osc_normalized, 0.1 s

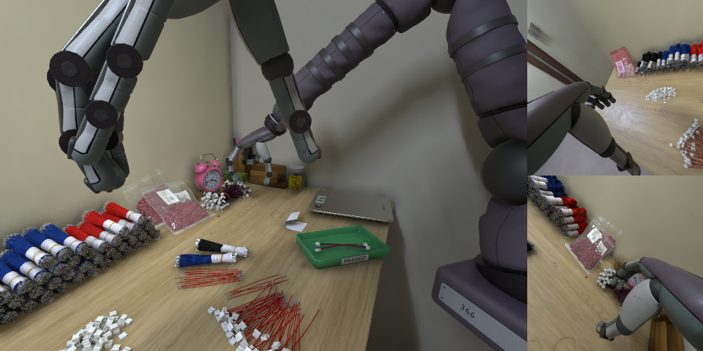R 420 -621 97, 4 -4 -100, 85 -52 6, 71, tips 15 -1 140, 24 85 140, 6 85 140, -9 32 70, -22 32 62. L 581 -91 292, 0 0 -100, -100 0 0, 114, tips 15 24 137, 21 -109 141, 4 -109 141, -13 -110 136, -28 -111 118. Camera 609 96 335, -29 -91 -30, -95 30 0

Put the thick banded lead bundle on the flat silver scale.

[0.046, -0.083, -0.015, -0.007, -0.012, -0.075, -0.25, 0.000, 0.000, 0.000, 0.000, 0.000, 0.000, 0.000, 0.000, 0.000, 0.000, 0.000, 0.000, 0.000, 0.000, 0.000, -0.001, 0.002, 0.001, 0.000, 0.000, 0.000, -1.00, 0.000, 0.000, 0.000, 0.000, 0.000, 0.000, 0.000, 0.000, 0.000, 0.000, 0.000, 0.000, 0.000, 0.000, 0.000]
